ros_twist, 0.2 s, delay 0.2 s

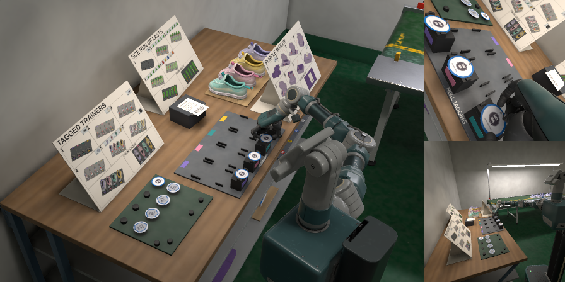R 551 -491 889, 0 -1 -100, 71 71 -1, 27, tips 16 18 106, 16 76 107, 6 43 72, -10 40 64, -22 39 58. Base. Camera -296 718 2115, 52 -55 -65, -72 -69 0

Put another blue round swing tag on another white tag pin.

twist: {linear: {x: 0.000, y: 0.000, z: 0.000}, angular: {x: 0.00, y: 0.00, z: 0.00}}
gripper: {position: 0.026}
thumb: {thumb_x: 0.000, thumb_y: 0.000, thumb_z: 0.000}
index: {index_x: 0.000, index_y: 0.000, index_z: 0.000}
middle: {middle_x: 0.000, middle_y: 0.000, middle_z: 0.000}
ring: {ring_x: 0.000, ring_y: 0.000, ring_z: 0.000}
little: {little_x: 0.000, little_y: 0.000, little_z: 0.000}
cmd_vel: {linear: {x: 0.000, y: 0.000}, angular: {z: 0.00}}
